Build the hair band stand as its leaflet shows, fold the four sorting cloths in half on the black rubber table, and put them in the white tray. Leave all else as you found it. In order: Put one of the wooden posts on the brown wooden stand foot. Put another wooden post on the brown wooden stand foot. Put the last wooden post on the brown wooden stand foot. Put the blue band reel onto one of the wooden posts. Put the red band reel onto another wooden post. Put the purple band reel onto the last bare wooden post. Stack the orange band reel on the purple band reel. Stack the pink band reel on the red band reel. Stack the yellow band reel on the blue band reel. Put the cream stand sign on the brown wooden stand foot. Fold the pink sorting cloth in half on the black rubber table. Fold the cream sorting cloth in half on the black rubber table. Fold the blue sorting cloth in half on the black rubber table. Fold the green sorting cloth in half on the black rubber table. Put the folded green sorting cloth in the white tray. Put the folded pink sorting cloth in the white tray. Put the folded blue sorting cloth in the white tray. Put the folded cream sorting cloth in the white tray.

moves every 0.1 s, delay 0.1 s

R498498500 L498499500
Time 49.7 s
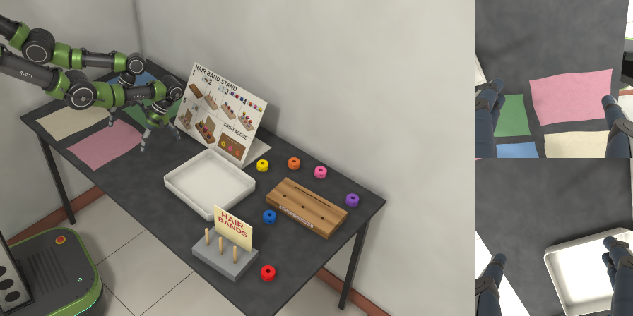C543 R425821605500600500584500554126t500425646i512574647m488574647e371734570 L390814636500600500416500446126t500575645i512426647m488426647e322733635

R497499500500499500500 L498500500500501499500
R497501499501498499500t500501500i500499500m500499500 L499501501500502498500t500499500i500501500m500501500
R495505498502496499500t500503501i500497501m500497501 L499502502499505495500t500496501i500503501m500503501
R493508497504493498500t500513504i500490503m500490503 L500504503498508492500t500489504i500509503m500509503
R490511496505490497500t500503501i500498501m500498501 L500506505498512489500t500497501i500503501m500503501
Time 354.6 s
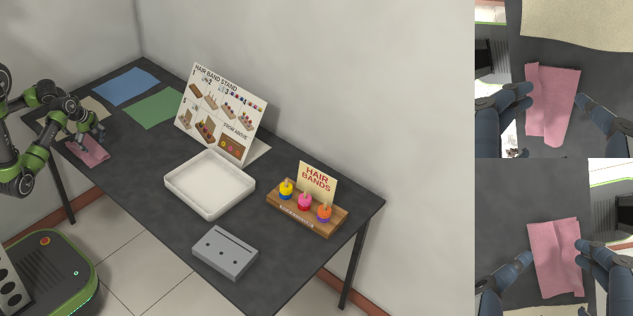C543 R352841626499600499424499435056t500463646i512536647m488536646e314800533 L329841651500600499571500570055t500537645i512465646m488464647e234801618

hold
hold
R500501501500500501500 L501501501
R501504502 L502504502
R502508504499499502500 L503508504499500501500
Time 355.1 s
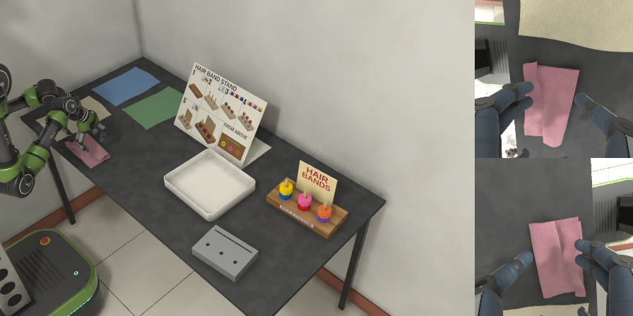C543 R352841626499600500424499435056t500463646i512536647m488536646e314800534 L329841651500600500571500570055t500537645i512465646m488464647e234801619

R504513505498498503500 L505513505
R505516507497498504500 L507516507498500502500
R506517507496498504500 L508518507
R505516506497498503500 L507517507
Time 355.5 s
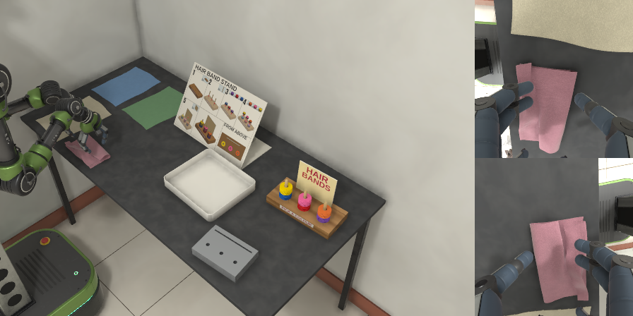C543 R354845628496600497425495433056t500463646i512536647m488536646e314800536 L331845653499600498571502570055t500537645i512465646m488464647e236801619

R504514504 L505515505499499501500
R502513502499499501500 L503513503
R501511502 L502511502
R500510501 L501511501
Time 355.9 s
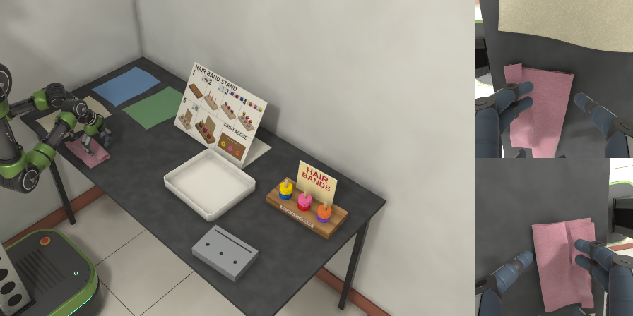C543 R355850629494600495427492433056t500463646i512536647m488536646e315801540 L333850655497600497571504571055t500537645i512465646m488464647e239801620

R500509501 L500510500
R499509500 L499509500
R499508500 L499509499
R499508499 L499508499
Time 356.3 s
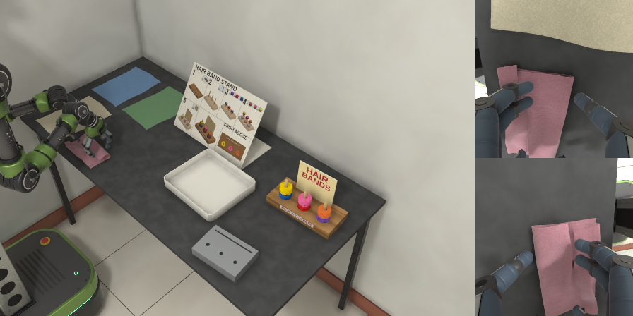C543 R355853630494600495427492433056t500463646i512536647m488536646e315801540 L333853655497600497571504571055t500537645i512465646m488464647e239801620

R499508499 L499508499
R499507499 L499507499
R500506500 L500506500
R500504500 L500505500
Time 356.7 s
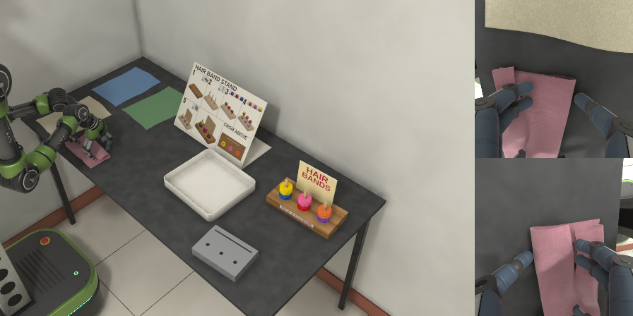C543 R355855629494600495427492433056t500463646i512536647m488536646e315801540 L333856655497600497571504571055t500537645i512465646m488464647e239801620

R500503499
hold
R499501499
L499500499
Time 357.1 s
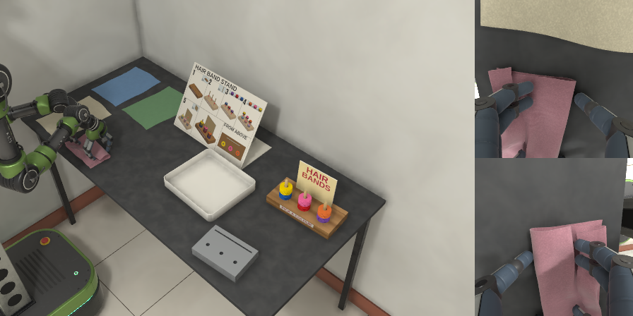C543 R355856629494600495427492432056t500463646i512536647m488536646e315801540 L333857655497600497571504571055t500537645i512465646m488464647e239801620

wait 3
R500499500t500503500i500498500m500498500 L500499500t500497500i500502500m500502500
R501499501t500508498i500494499m500494499 L501499501t500492499i500506500m500506500
Rt500502500i500498500m500499500 Lt500498500i500501500m500501500
R502499502t500508498i500493499m500493499 L501500502t500491498i500507499m500507499
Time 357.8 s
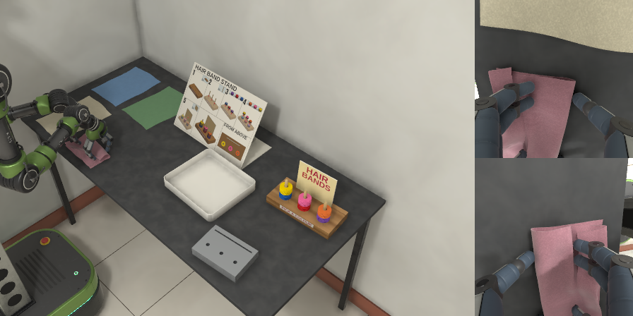C543 R355856630494600495427492432048t500467645i512533646m488533646e315801540 L333857655497600497571504571048t500533645i512467646m488467647e239801620

R502500502t500515497i500488498m500488498 L501500502t500485496i500513497m500513497
R502499502t500519495i500484497m500484497 L502500502t500480495i500516497m500516497
R502500501t500517495i500486497m500486497 L502499502t500484495i500514497m500515497
R502499501t500510497i500490498m500490498 L502499502t500491498i500509499
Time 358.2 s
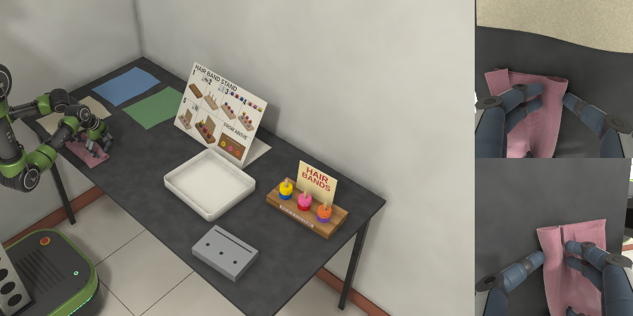C543 R356856631494600495427492432021t500483641i512521644m488521644e316801541 L334857656497600497571504571020t500517641i512480644m488480644e240801620

R502500501t500503501i500495500m500495500 L502499502t500498501i500504500m500504500
R502499502t500498503i500499501m500499501 L502499502t500502502i500501501m500501501
Rt500495504i500502502m500502502 L502499502t500505503i500498502m500497502
R501499502t500492503i500505502m500505502 L502499502t500508503i500495502m500495502
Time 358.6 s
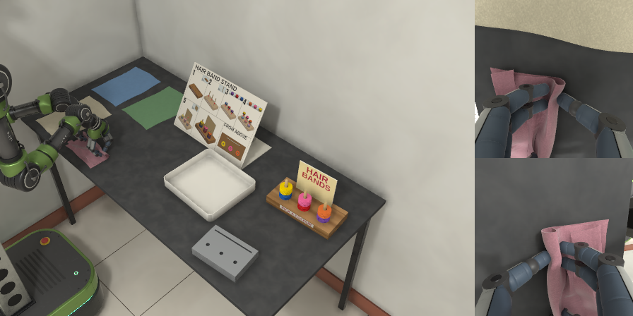C543 R357856631494600495427492432011t500487642i512515644m488515644e316801542 L335857656497600497571504571010t500513641i512485644m488485644e241800621

R502500502t500491503i500507502m500506502 Lt500509503i500493502m500493502
R502500502t500495502i500504502m500503502 L502500502t500505503i500496502m500496502
R502500502 Lt500502501m500499501
R501499502t500503500i500497500m500498500 L502500502t500494499i500505499m500505499
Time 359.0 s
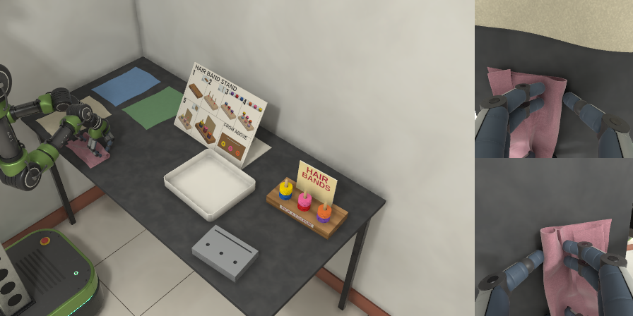C543 R358857632494600495427492432024t500479645i512520646m488520646e316801542 L336857657497600497571504571025t500521645i512479646m488480646e242800621

R501499501t500510497i500491498m500493498 Lt500487495i500511496m500511496
Rt500513496i500490497m500491497 Lt500487495i500512496m500511496
Rt500508497i500494498m500494498 Lt500494498i500506499m500506499
Rt500502500i500498500m500498500 Lt500501501i500501501m500500501
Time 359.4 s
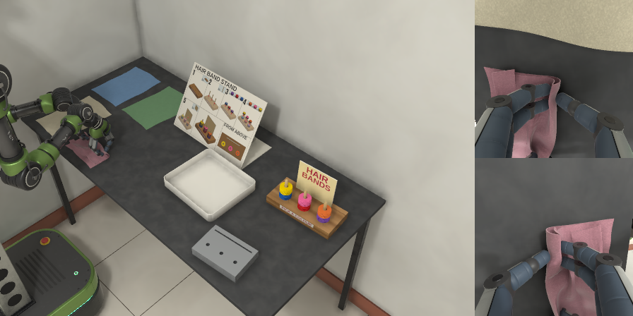C543 R358857632494600495427492432007t500489642i512513645m488514644e316801543 L336857658497600497571504571003t500510641i512489643m488489643e243800621

Rt500498502 Lt500504503i500498502m500498502
Rt500496502i500501501m500502501 Lt500504503i500498502m500498502
Ri500501501m500501501 Lt500503502i500498501m500498501
Rt500498501 Lm500499501
Rt500498501i500501501m500501501 Lt500501501
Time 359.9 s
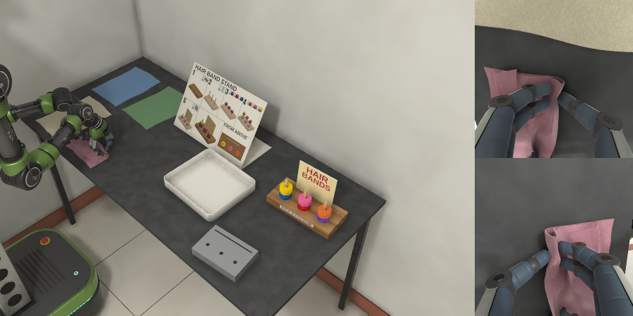C543 R358856632494600495427492432010t500487644i512513646m488514645e316801543 L336857658497600497571504571009t500514644i512487646m488487645e243800621

hold
Rt500503499i500498499m500497499 Lt500497499i500502499m500502499
R500499500t500510496i500492497m500492497 L500499500t500492497i500506498m500506498
Rt500516493i500488495m500488495 Lt500486494i500511496m500511496
R501499501t500514494i500489496m500489496 L501499501t500486494i500511496m500512496
R501500501i500491497m500490497 Lt500489495i500509497
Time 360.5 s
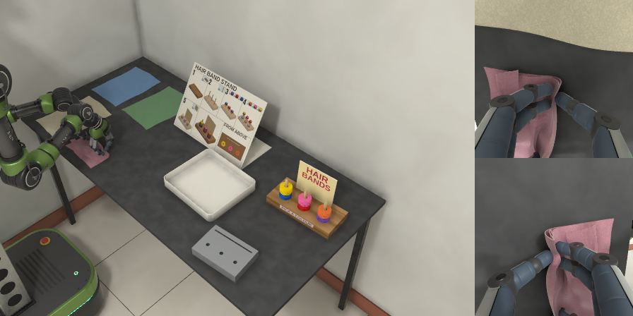C543 R358856632494600495427492432000t500493642i512508644m488510644e317801543 L336857658497600497571504571000t500507642i512492644m488492644e243800621

R501500501t500509496 L501499501i500509497m500509497
Rt500510496
Rm500489496 Lt500490495
Rt500511495i500491496 Lt500489495i500509496m500509496
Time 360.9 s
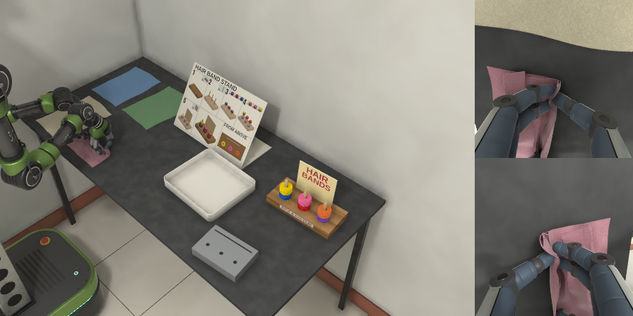C543 R359856633494600495427492432000t500494642i512507644m488510645e317801544 L337857658497600497571504571000t500506642i512494644m488494644e243800621

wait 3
R500498500 L499498500
R500496500501500499500 L499496500501500500500
R499491500502500498500 L499491500501500499500
R499487499502500497500 L499486499502500499500
R499481499503500496500 L499480499502500498500
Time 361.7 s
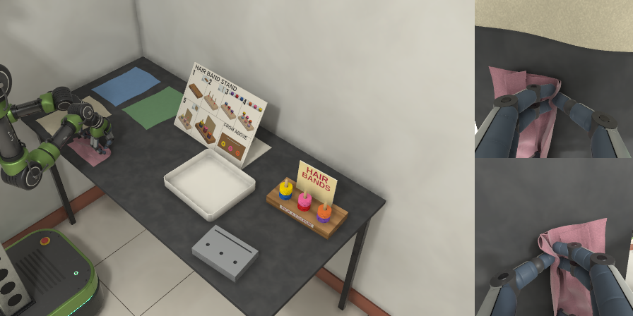C543 R359856633494600495427493432000t500494642i512507644m488509645e317801543 L337856658498600498571503571000t500506642i512494644m488494644e243800621

R499476498504500496500t500511495 L498476499
R499471499503500496500 L498472498502499498500
R499467499 L498468498
R499463499i500490496m500488495 L497463497
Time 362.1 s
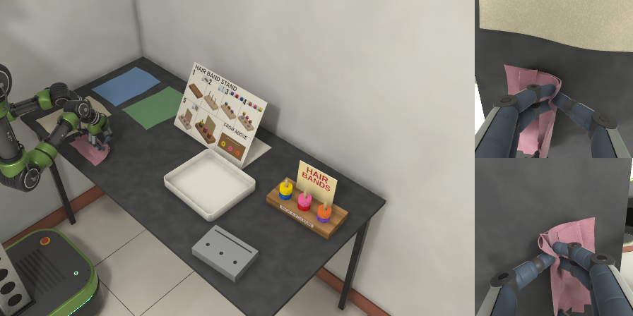C543 R359849633499600499426498432000t500494642i512507644m488509645e316801541 L336849658499600499571501571000t500506642i512494644m488494644e242800621

R499459498 L496459497
R499456498 L496456496
R499455498t500512494 L495454495
R499454499 L495454495500499501500
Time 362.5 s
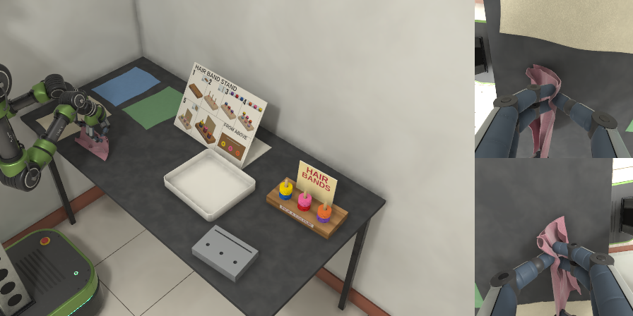C543 R359837633500600500426500432000t500494642i512507644m488509645e316801542 L336837658500600500570499571000t500506642i512494644m488494644e242800621

R499455499 L495454495
R499458499 L496457496
R499462498 L496462497
R499470498 L497471497
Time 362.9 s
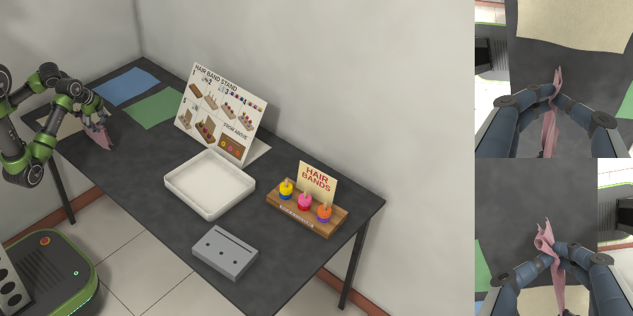C543 R359823632500600500426500432000t500494642i512507645m488509645e318801546 L335823656500600501569500572000t500506642i512494644m488494644e246800622

R499479499 L497479498
R500488499 L498487499
hold
hold
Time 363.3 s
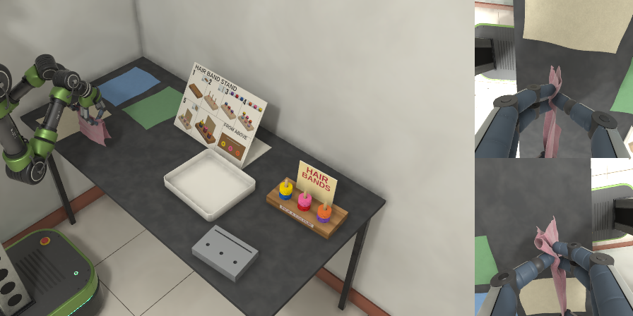C543 R358815632500600500426500432000t500494642i512507645m488509645e319800549 L334815656500600500569500572000t500506642i512494644m488494644e248800622

hold
R499499499501500500500
hold
hold
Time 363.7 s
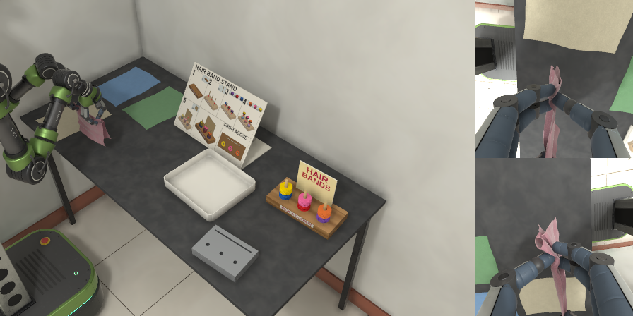C543 R359815632500600500426500432000t500494642i512507645m488509645e319800550 L334815656500600500569500572000t500506642i512494644m488494644e249800622

hold
hold
hold
hold
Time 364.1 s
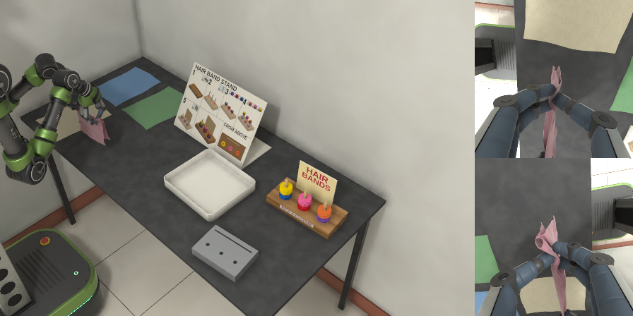C543 R358815632500600500426500432000t500494642i512507645m488509645e319800549 L334815656499600500569500572000t500506642i512494644m488494644e249800622

hold
hold
hold
hold
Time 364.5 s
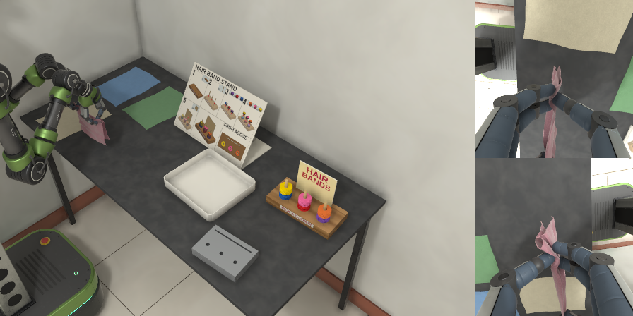C543 R358815632500600500426500432000t500494642i512507645m488509645e319800549 L334815656499600500569500572000t500506642i512494644m488494644e249800622

hold
hold
hold
hold
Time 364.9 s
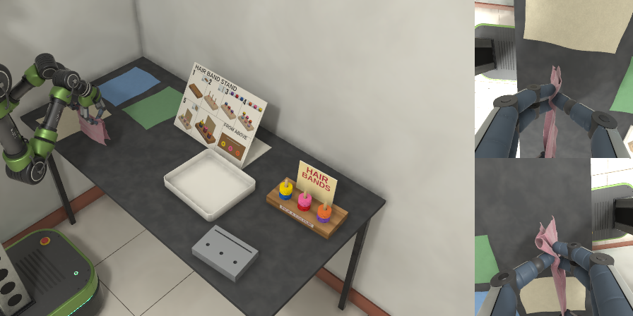C543 R358815632500600500426500432000t500494642i512507645m488509645e319800549 L334815656499600500569500572000t500506642i512494644m488494644e249800622

R498500497 L497500497
R495501494 L494501494500499499500
R490502489 L489502489
R484503484 L484503483
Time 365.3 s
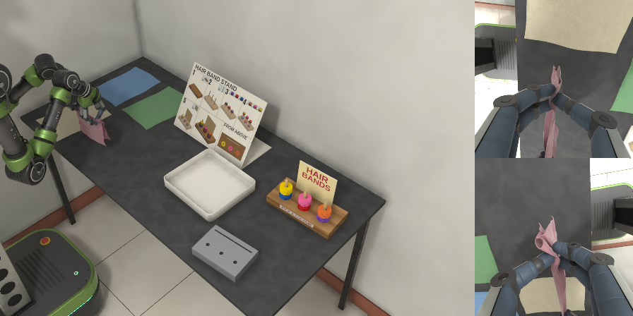C543 R358815631500600500426500432000t500494642i512507645m488509645e319800549 L333815655500600500569500572000t500506642i512494644m488494644e248800622

R479504478 L479505478
R477506475 L476507475500499500500
R478510476 L478511477
R482515480 L482515481
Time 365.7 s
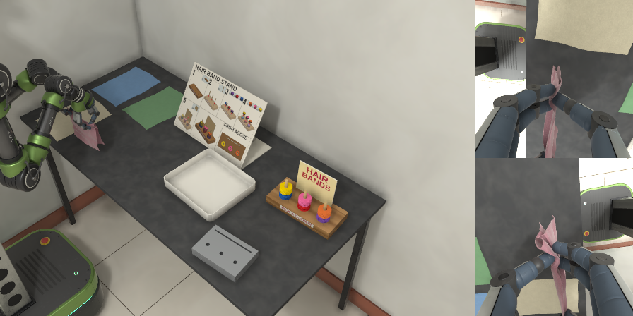C543 R352817625500600500427500432000t500494642i512507645m488509645e316801541 L327817648500600500568499573000t500506642i512494644m488494644e241801620

R489520488499500501500 L489520489499500501500
R497523497498500502500 L496522497497500502500
R504524505496500504500 L504524505496500503500
R510524511496500505500 L509524511495500504500
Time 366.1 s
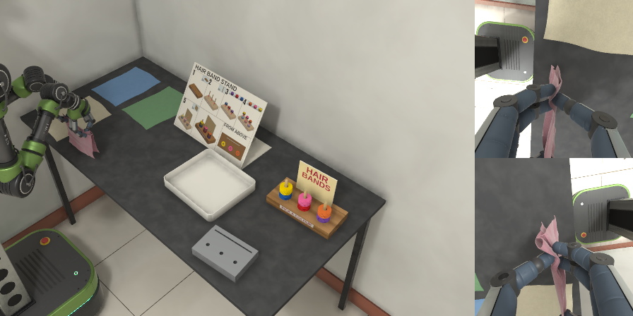C543 R348823621499600499427498432000t500494642i512507645m488509645e314800534 L324823645499600499568501573000t500506642i512494644m488494644e234801619

R513523514495500505500 L513523514495500505500
R515523515495500505500 L514523515494500505500
R515523515495500505500 L514523515494500505500
R515523515495500506500 L514523516494500505500
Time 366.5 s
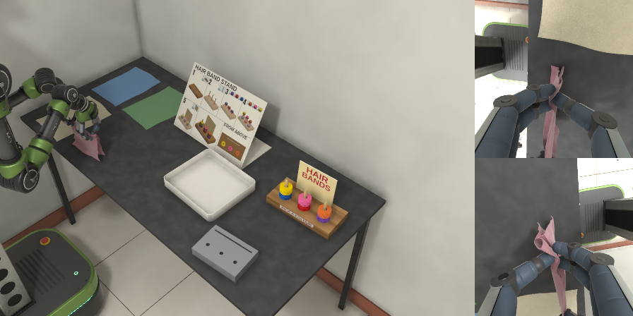C543 R353831626493600494427490432000t500494642i512507645m488509645e315801540 L328831649494600493568510573000t500506642i512494644m488494644e239801620

R515522515495500506500 L515522516494500505500
R515521516494500506500 L515521517494500506500
R516521517494500506500 L516521517494500506500
R516521517494500507500 L515521517494500506500
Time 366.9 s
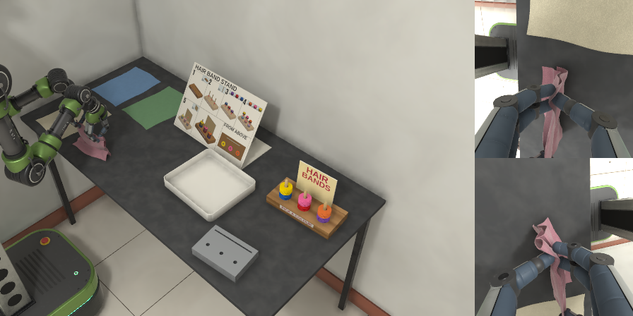C543 R357838631486598487428481433000t500494642i512507645m488509645e319800548 L332838654487598486567519572000t500506642i512494644m488494644e247800622

R516521517494500507500 L516521517493500506500
R516521517493500507500 L516521517493500507500
R516520516493500507500 L516520517493500507500
R515519516493500507500 L515519517493500507500
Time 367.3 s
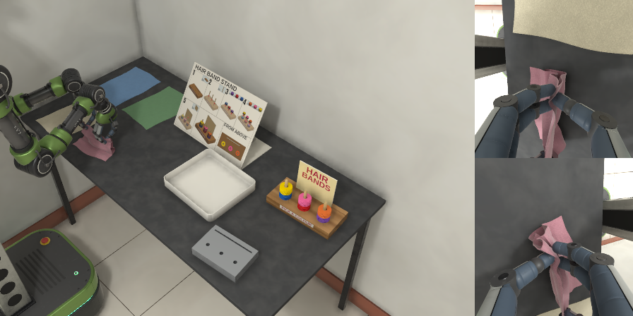C543 R362845636479596480430471435000t500494642i512507645m488509645e324799558 L338845659480596479565529570000t500506642i512494644m488494644e256798627

R515518515494500507500 L514518516494500506500
R513516514495500506500 L513516515495500505500
R511513512497500504500 L511513513496500503500
R509510509497500503500 L509510510496500503500
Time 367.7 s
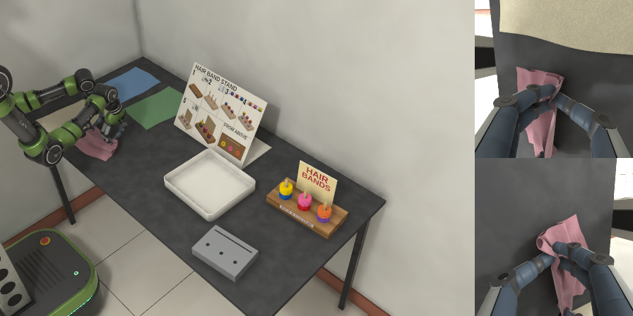C543 R367850641471592473432461437000t500494642i512507645m488509645e329797567 L342850664474592472563538568000t500506642i512494644m488494644e266795632

R507507507 L506507507
R505504504 L503504505
R502502502500500501500 L502502503
hold
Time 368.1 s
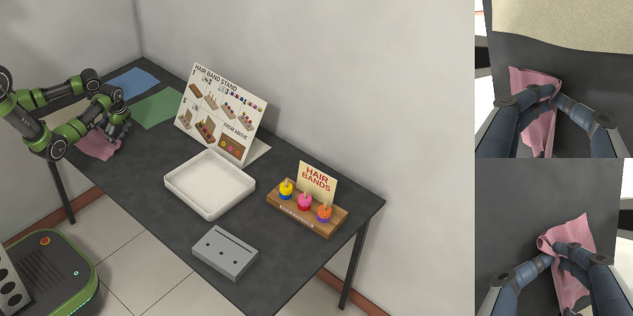C543 R369853643469591472433458438000t500494642i512507645m488509645e332795572 L344853667471591469562542566000t500506642i512494644m488494644e271793635

R500500500500500500500
L499500499
hold
hold
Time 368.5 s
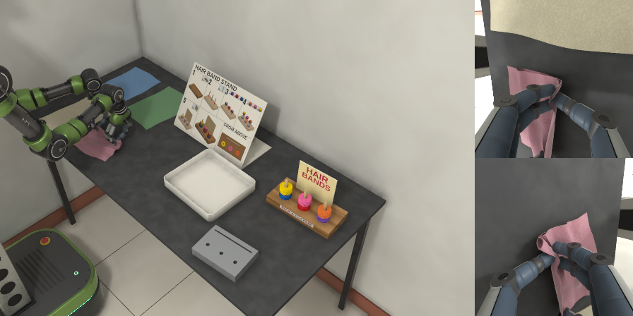C543 R369853643469591471434458438000t500494642i512507645m488509645e333794573 L345853667472591469562542566000t500506642i512494644m488494644e271792635

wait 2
R500498500 L499499500
L500498501
R501497501t500507497i500494498m500492497 L501497502t500493497i500506498m500506498
R502497502t500497501i500503501m500501500 L502497502t500503501i500497501m500497501
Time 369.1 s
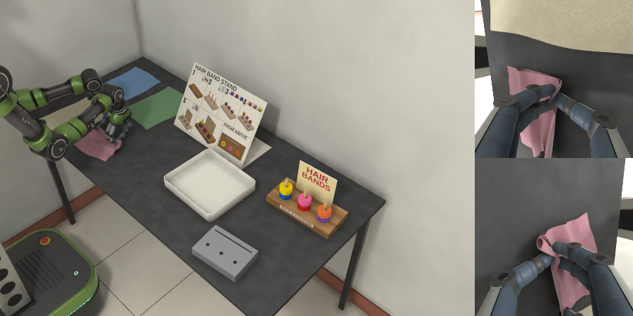C543 R369853644469591471433458438000t500494642i512507645m488509645e333794573 L345853667472591470562542566000t500506642i512494644m488494644e271792635

R503497503t500490503i500508502m500506501 L502497503t500510503i500491502m500491502
R503497503t500489503i500510502m500507501 L502496503t500511503i500490502m500490502
R502497503t500488502i500511501m500509501 L503496503t500512503i500489502m500489502
R502497502t500494501i500506501m500505501 L503496503t500506501i500494501m500494501
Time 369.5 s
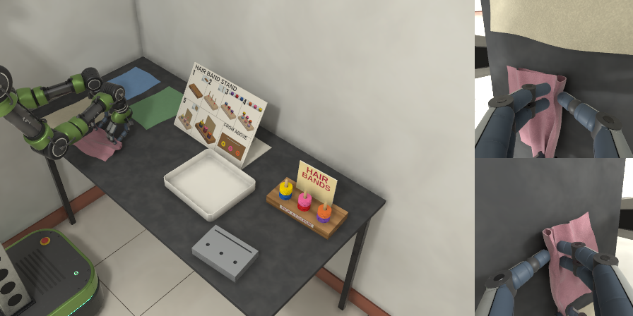C543 R370852645469591471433458438012t500485645i512514646m488515646e334794574 L345852668471591469562542566012t500515645i512486646m488486646e272792636

R502496502t500494500i500507500m500506500 L503496503t500507500i500493500m500493500
R503496503 L502496503t500503500i500496500m500496500
R503496503t500494500i500506500m500506500 L502496503t500506500i500494500m500494500
R503496503t500496500m500504500 L502496503t500504500i500496500m500496500
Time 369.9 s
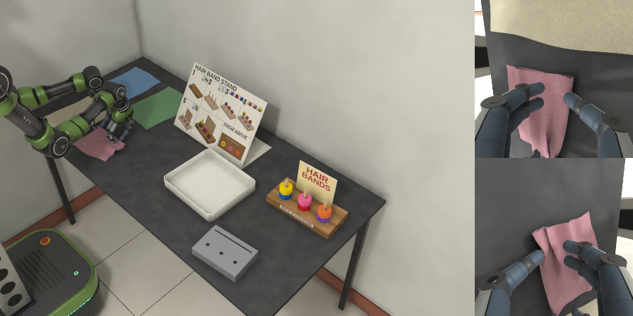C543 R371851646469591471433458438026t500478645i512521647m488521646e334793575 L347851669472591470562542566026t500522645i512479646m488479647e273791637

R502495503t500494500i500506500m500506500 L502496503t500507500i500494500m500493500
R502494503t500496500i500504500m500504500 L502494502t500503500i500497500m500496500
R501490501502500498500t500494500i500506500m500506500 L501490500502500498500t500506500i500494500m500494500
R499486499504500496500t500496500i500504500 L499485499504500496500t500503500i500496500
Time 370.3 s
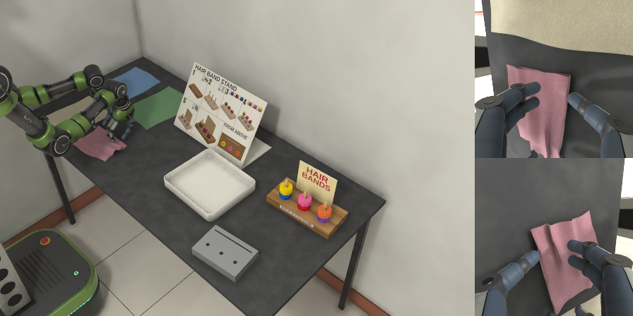C543 R372850647469591471433458438038t500472645i512527647m488527647e335793576 L347850670472591470562542566037t500528646i512474647m488473647e274791637

R496479497507500493500t500495500i500505500m500505500 L497479496507500493500t500506500i500494500m500495500
R494474495509500491500i500504500m500504500 L495473495509500492500t500503500
R494470494510500489500t500496500i500505500m500505500 L494470494510500491500t500505500i500495500m500495500
R494469494510500489500t500496500 L493470494510500490500
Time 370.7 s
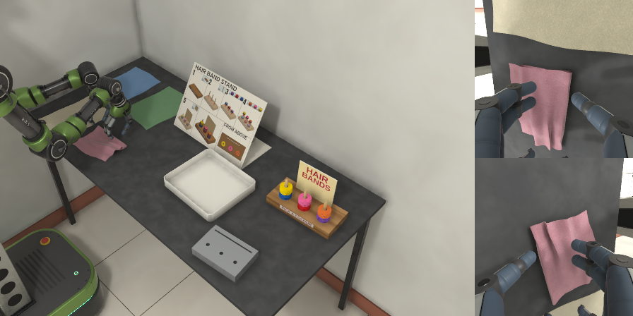C543 R372844646476595478431468436048t500467645i512532647m488532647e332795572 L347844669478595476565532569048t500533646i512468647m488468647e270793635

R495473495508500490500i500503500m500504500 L494474495509500491500t500504500i500497500m500496500
R496478496507500493500i500502500m500502500 L496479496508500493500i500498500m500498500
R497486497 L497486497
R498492498502501498500
